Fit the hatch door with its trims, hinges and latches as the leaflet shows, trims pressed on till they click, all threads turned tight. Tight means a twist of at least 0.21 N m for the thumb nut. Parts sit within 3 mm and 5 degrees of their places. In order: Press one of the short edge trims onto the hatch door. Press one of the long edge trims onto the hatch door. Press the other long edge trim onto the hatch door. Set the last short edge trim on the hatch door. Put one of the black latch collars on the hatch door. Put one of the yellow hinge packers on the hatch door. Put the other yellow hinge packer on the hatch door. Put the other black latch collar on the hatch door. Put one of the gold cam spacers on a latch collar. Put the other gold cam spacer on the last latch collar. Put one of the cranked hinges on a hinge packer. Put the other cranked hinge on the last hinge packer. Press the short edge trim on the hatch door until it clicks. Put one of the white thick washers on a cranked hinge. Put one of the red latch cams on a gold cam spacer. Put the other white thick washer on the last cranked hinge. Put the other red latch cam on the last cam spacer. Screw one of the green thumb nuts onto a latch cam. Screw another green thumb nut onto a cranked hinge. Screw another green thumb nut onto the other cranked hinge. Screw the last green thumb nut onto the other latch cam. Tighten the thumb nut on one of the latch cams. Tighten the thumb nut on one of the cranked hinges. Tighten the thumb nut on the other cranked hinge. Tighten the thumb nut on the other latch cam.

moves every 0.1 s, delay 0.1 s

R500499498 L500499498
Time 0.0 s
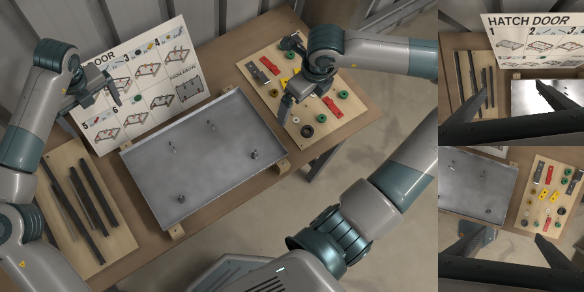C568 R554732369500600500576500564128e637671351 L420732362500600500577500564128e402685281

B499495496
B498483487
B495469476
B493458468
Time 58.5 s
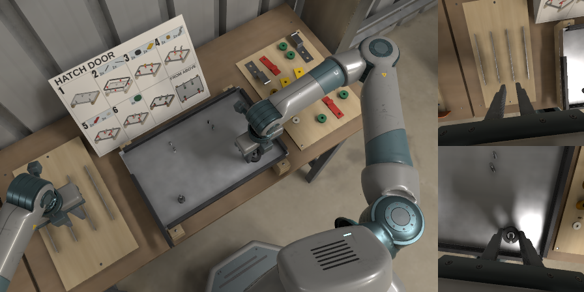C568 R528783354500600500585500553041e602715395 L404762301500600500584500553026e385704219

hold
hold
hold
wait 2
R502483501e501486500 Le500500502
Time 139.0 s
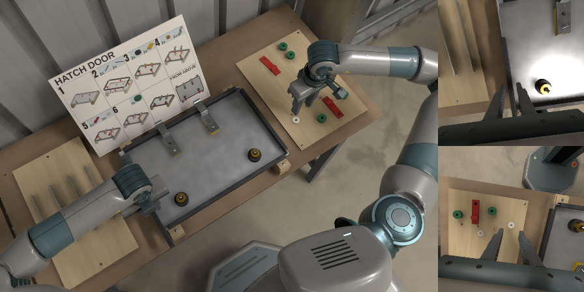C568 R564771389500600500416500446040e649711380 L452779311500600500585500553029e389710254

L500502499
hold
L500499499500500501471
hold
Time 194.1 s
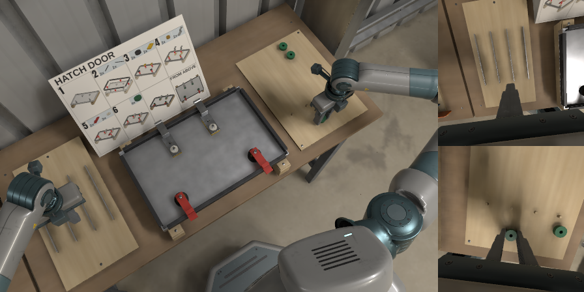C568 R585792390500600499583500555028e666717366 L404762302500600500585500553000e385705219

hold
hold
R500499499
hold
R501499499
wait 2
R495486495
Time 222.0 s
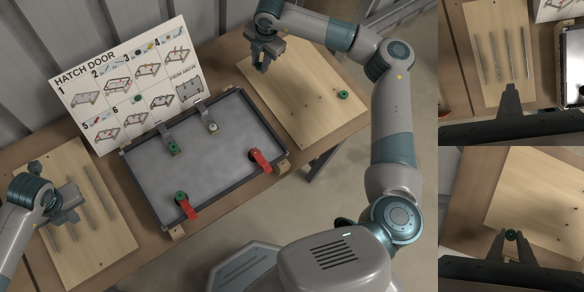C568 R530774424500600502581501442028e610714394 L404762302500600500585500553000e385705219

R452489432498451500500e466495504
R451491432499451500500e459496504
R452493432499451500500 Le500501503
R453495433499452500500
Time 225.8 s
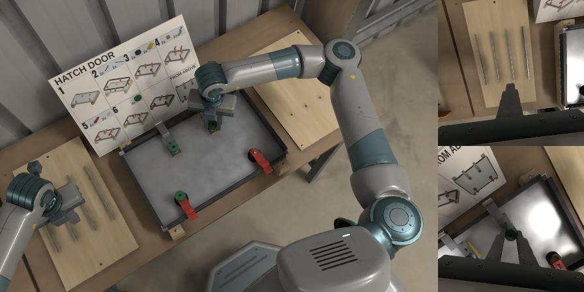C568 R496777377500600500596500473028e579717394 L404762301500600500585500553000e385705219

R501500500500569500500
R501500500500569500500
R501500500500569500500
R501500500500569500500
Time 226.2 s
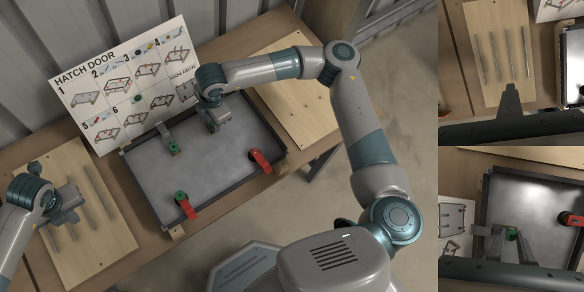C568 R496777377500600500545500411028e579718394 L404762301500600500585500553000e385705219

R501500500500569500500
R501500500501569500500
R501500500501569500500
R501500500501569500500
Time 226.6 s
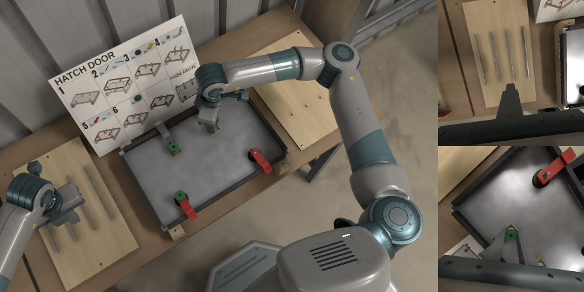C568 R496777377500600500464500407028e578720394 L404762301500600500585500553000e385705219

R501500500501569500500
R501500500501569500500e499500500
R501499500501566500500
R501499500500547500500
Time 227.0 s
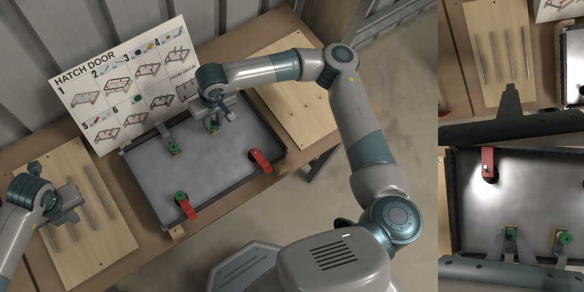C568 R496777377500600500407500463028e578721394 L404762301500600500585500553000e385705219

hold
hold
hold
hold
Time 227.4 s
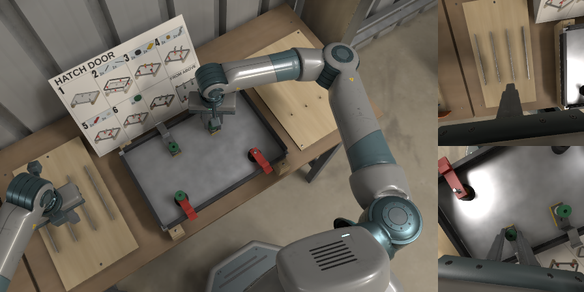C568 R496777377500600500400500504028e578721394 L404762301500600500585500553000e385705219

R501499500500500500513
hold
hold
hold
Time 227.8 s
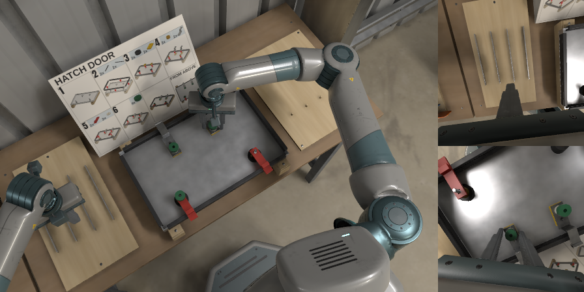C568 R496777377500600500400500504041e578721394 L404762301500600500585500553000e385705219

hold
hold
R503483500500499500500
R509468502500497500500
R529463509500488500500e526470504 Le500499503
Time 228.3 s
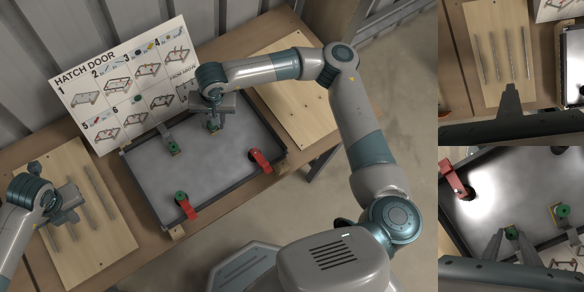C568 R496774377500600500400500503041e578720394 L404762301500600500585500553000e385705219

R552470516500478500500e550471505
R570481522500470500500e570482503
R578491524500466500503e577494498
R579499525500465500500
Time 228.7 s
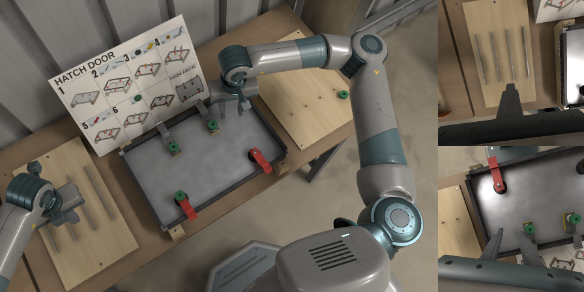C568 R517765384500600500404500472044e600711395 L404762301500600500585500553000e385705219

R579503525500465500500
R579506524500465499500
R579507524500465499500
R579509525500465499500
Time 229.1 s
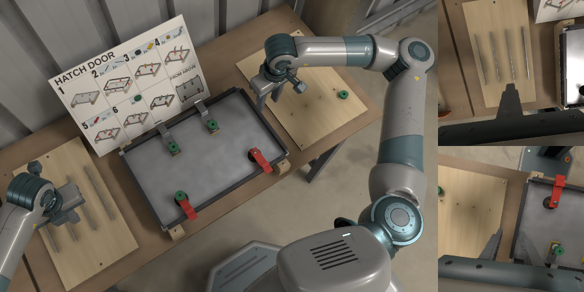C568 R544767393499600500424500435044e628713389 L404762301500600500585500553000e385705219

R579510525500465499500
R579513524500465499500
R578514524500465499500
R577516524500465500500
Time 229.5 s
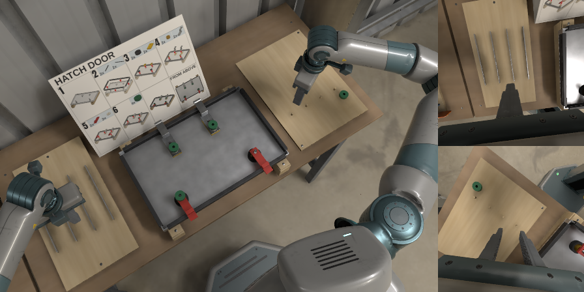C568 R568770400500600500453500412044e647714381 L404762302500600500585500553000e385705219

R576517524500466500500
R572519522500468500500
R565520519501471499500
R552521515501476499500
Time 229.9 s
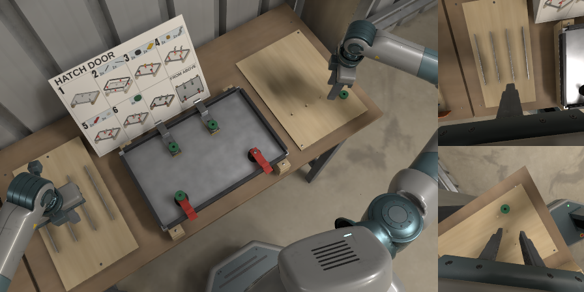C568 R596778409499600500495499400044e669714364 L404762302500600500585500553000e385705219

R538520511501482499500
R522514506
R510506503500495500500
R502501500
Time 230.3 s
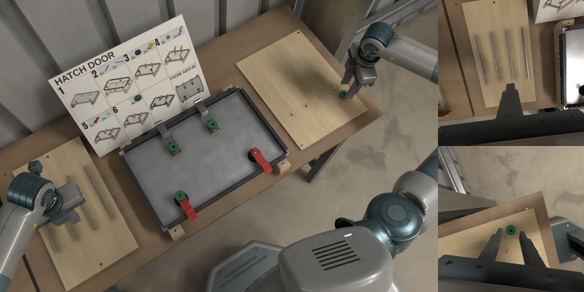C568 R606783412500600500511500401044e673714360 L404762302500600500585500553000e385705219

hold
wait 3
R499499499
R498499498
hold
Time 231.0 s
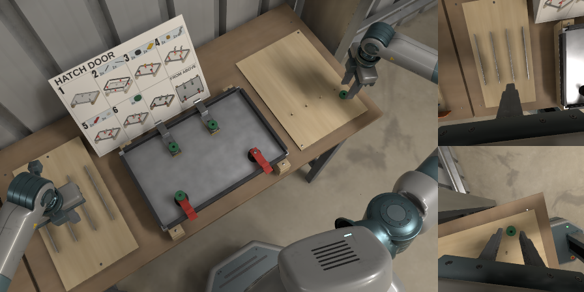C568 R606783413500600500512500401044e673714359 L404762302500600500585500553000e385705219

hold
hold
R500507499
R500514499501501500500
R500519499
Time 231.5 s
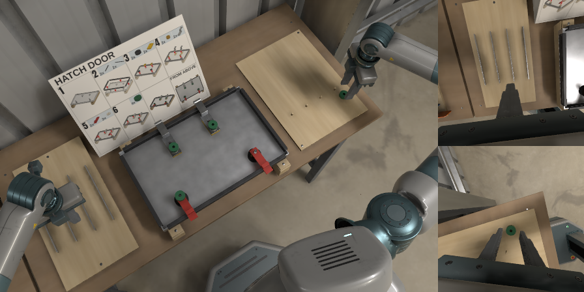C568 R606784412500600500512500401044e673714360 L404762302500600500585500553000e385705219

R500518499
R500514499
R500510499
R500505499
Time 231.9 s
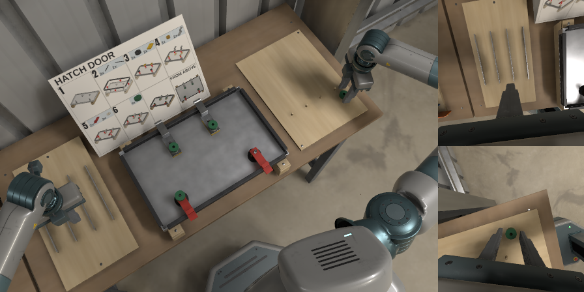C568 R606790412500600500511500401044e673715360 L404762302500600500585500553000e385705219

hold
hold
R500499499500500500460
R500499499500500500460
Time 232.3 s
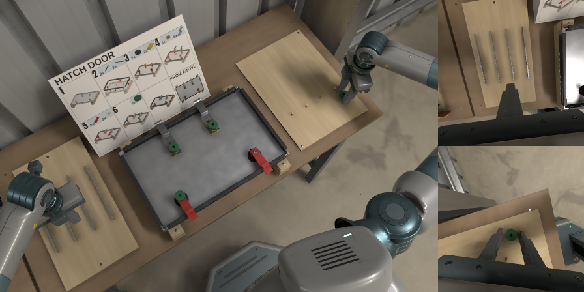C568 R606792412500600500511500401044e673715360 L404762302500600500585500553000e385705219

R500499499500500500461
hold
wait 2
R499483498500498500500
R494469495500495500500
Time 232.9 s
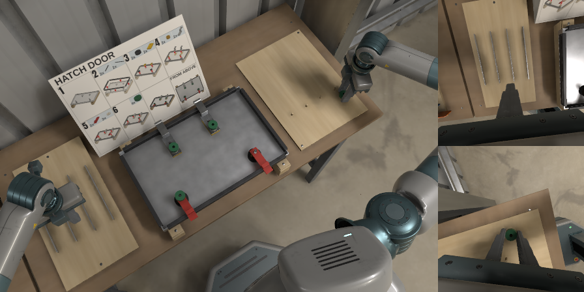C568 R606791412500600500511500401029e673715360 L404762302500600500585500553000e385705219

R478461483500483500500e494494508
R460464468500471499500e486495516
R446471458500460499500
R440477454499456499500
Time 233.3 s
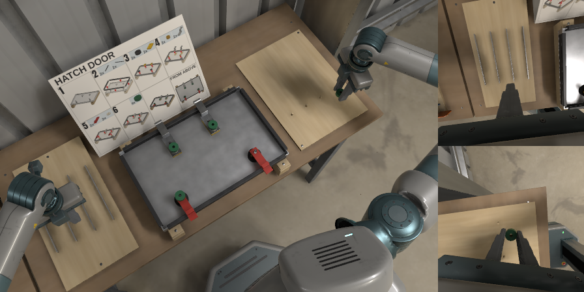C568 R597780406500600501533501406029e671713361 L405762302500600500585500553000e385705219

R438481452499453500500
R437483451499453500500
R437485451499452500500e452500537
R437487451499453500500e444499538
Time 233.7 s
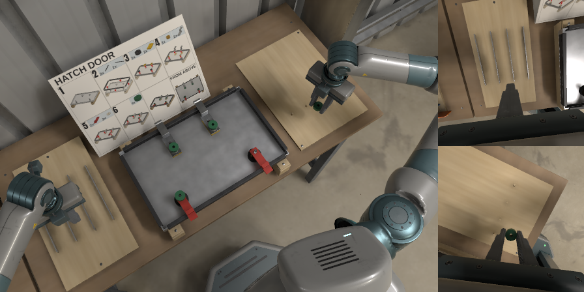C568 R573773388501600501583500444029e656714375 L404762302500600500585500553000e385705219

R436488451499452500500e436498539
R436490450499453500500e429500537
R437491451499453500500e424500534
R438491452499454501500e419499528 Le500497502
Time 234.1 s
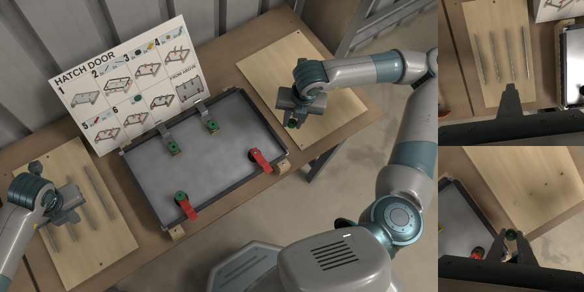C568 R550769371501600501600499498029e632713388 L404762302500600500585500553000e385705219

R444494456499457501500e423498521
R451496461499463501500e431501515
R462501469499471500500e443504509
R472503477500478500500e458506506
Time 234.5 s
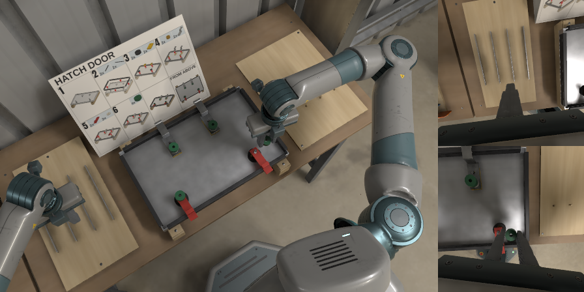C568 R532768357501600500590499543029e607713394 L404762301500600500585500553000e385704219

R484503487500487501500e476504502
hold
R499499498
hold
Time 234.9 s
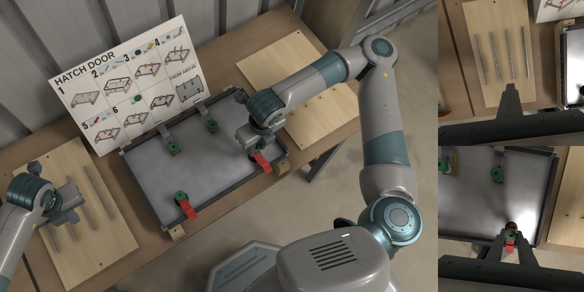C568 R527769354500600500585500553029e601714395 L404762301500600500585500553000e385704219

hold
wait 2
R502500501
hold
hold
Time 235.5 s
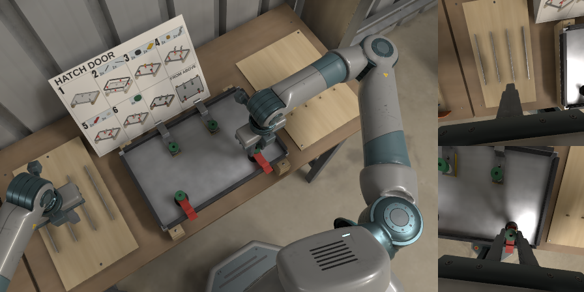C568 R528769354500600500585500553029e601714395 L404762301500600500585500553000e385704219

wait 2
R502500499
R502501499
R502506499
R501510499499500500500
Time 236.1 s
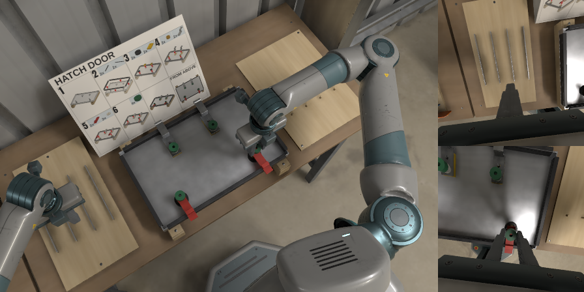C568 R528770354500600500585500553029e601715395 L404762301500600500585500553000e385704219

R501510499
R501508499
hold
hold
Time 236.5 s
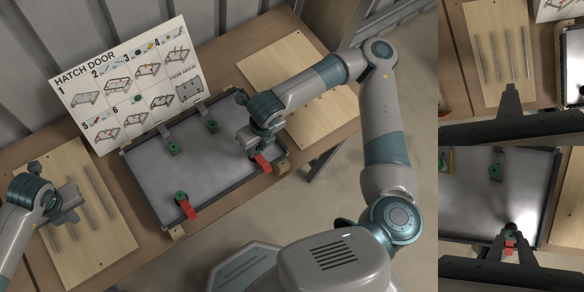C568 R528773354500600499585500553029e602717395 L404762301500600500585500553000e385704219

hold
hold
R501500499500523500500
R501500499500546500500
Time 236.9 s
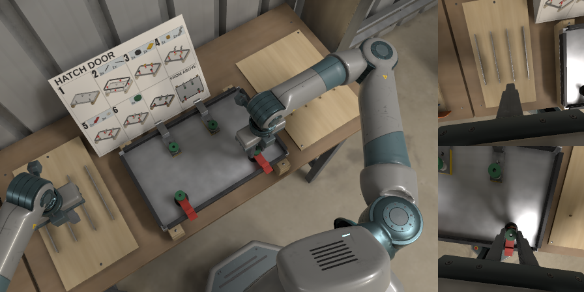C568 R528773354500600499585501552029e602717395 L404762301500600500585500553000e385704219

R501500500500563499500e498498500
R502500500500567499500
R502500500500568499500
R502500500500569499500
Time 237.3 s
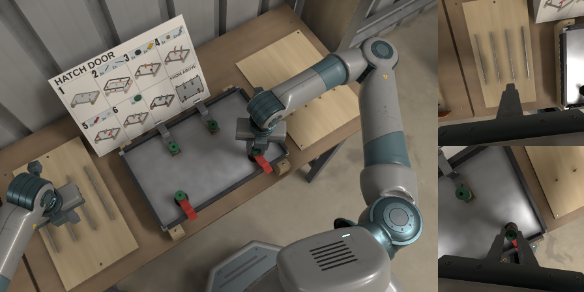C568 R528773354500600499599500483029e602716395 L404762301500600500585500553000e385705219

R502500500500569499500
R502500499500569499500e498497500
R502500499500569499500
R502500499500569499500
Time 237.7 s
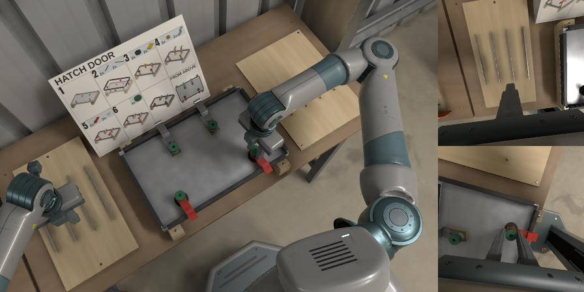C568 R528773354499600500545500411029e602716395 L404762301500600500585500553000e385705219

R502500499500569499500
R502500499500569499500e500498501
R502500499500569499500
R502500499499569500500
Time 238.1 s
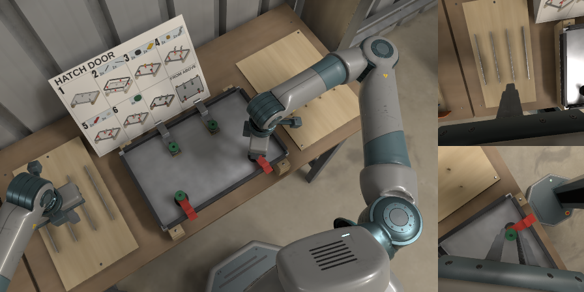C568 R528773354500600500465500406029e602715395 L404762301500600500585500553000e385705219

R502500499499569500500
R502500499500565500500e500497500
R502500499500546500500
R502500499499524500500
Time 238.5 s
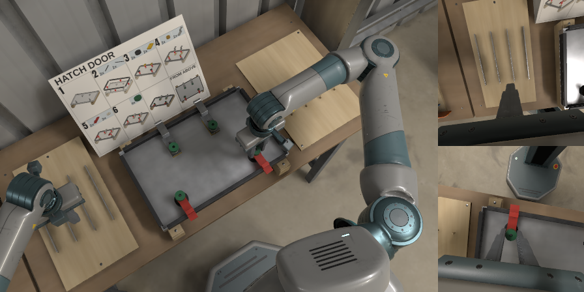C568 R528773354500600500413500451029e602715395 L404762301500600500585500553000e385705219

hold
hold
hold
R502500499500500500512
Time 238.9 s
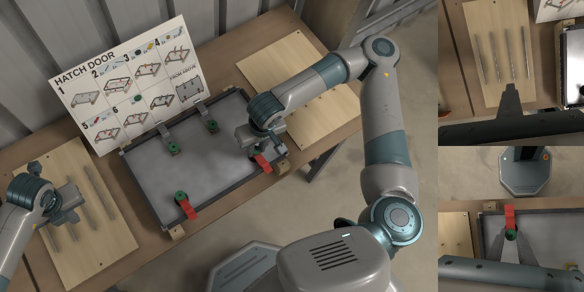C568 R528773354500600500407500463029e602714395 L404762301500600500585500553000e385704219

hold
hold
R501499499
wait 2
R501499499500478500500 L507496505500487500500
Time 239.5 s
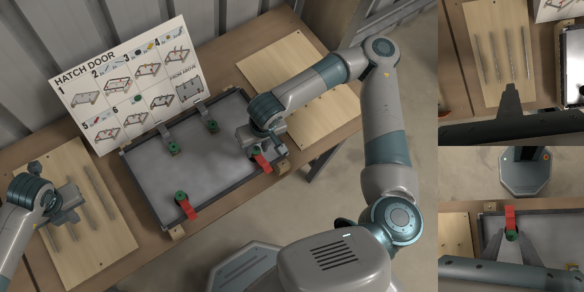C568 R528773354500600500407500463041e602714395 L404762301500600500585500553000e385704219

R501499500500456500500 L514493511500474500510
R501499500500441500500 L521493518500459500508
R501500500499438500500e500502500 L526495522500449500511
R501500499499438500500 L528497525500443500500
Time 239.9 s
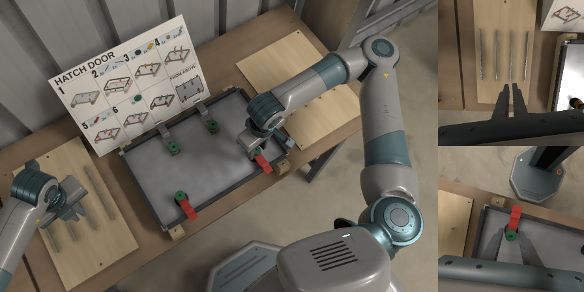C568 R528773354500600500436500423041e602715395 L409760306500600500563500578006e385703226

R501500499500438500500 L529498525500440500510
R501499499500438501500 L530499526500439500500e504492537
R501499499500438501500 L530499526501439500506e505492536
R501499500500438500500 L530500526501439500500e506493536
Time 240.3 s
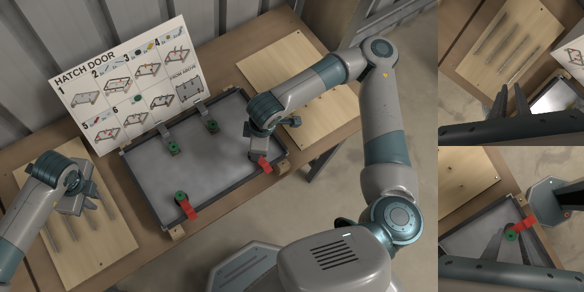C568 R528773354500600500496500400041e601715395 L417760313500600500505500600018e385702235

R501499500500438500500 L530500525501439500506e507492535
R501499500500438500500 L529501526500438500500
R501499499500439500500e500501500 L529501526500438500500
R501499499500438500500 L529502526500438500507
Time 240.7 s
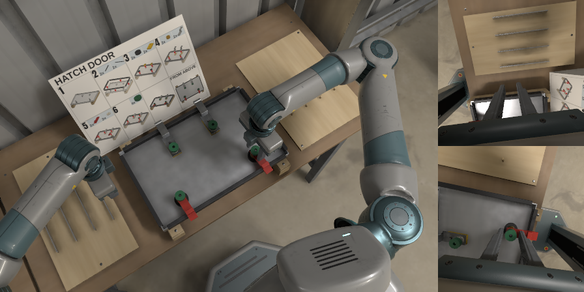C568 R528773354500600500565500424041e601716395 L427760323500600500437500578030e388698248

R501499499500437500500 L530502526501437500500
R501500499499436500500 L531503526501437500506
R501500499499435500500e501502500 L531503527501436500500
R500500499500435500500 L530504527501436500503e516495536
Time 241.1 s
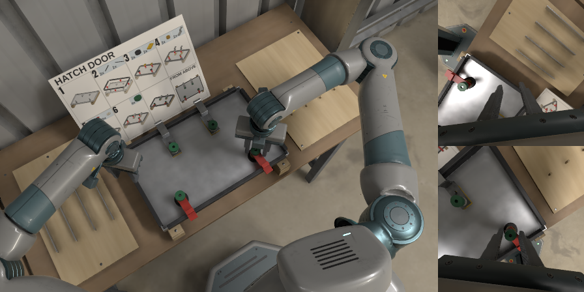C568 R528773354500600500600500499041e601717395 L439761333500600500400500504043e393696264

R500499499500435501500 L531504527501436500500e518493536
R500499499500435501500 L530504527501436500500e519492535
R501499499500435500500 L531505526501436500500
R501499499500435500500 L531506527500435500500
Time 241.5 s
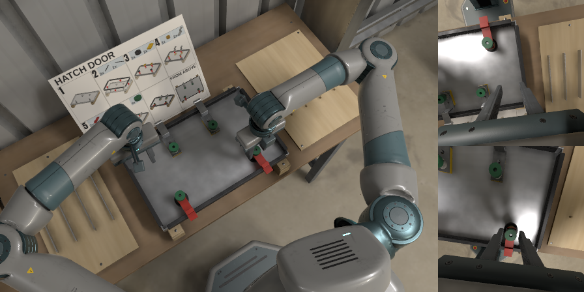C568 R528773354500600500578500563041e602717395 L448763342500600500420500441046e398694273

R500499499500435500500 L531508526500435500500
R500499499500435500500e499502500 L529509526501438500500
R500499499500435500500 L527510524501442500500
R501499499500446500500 L523512520501450500500
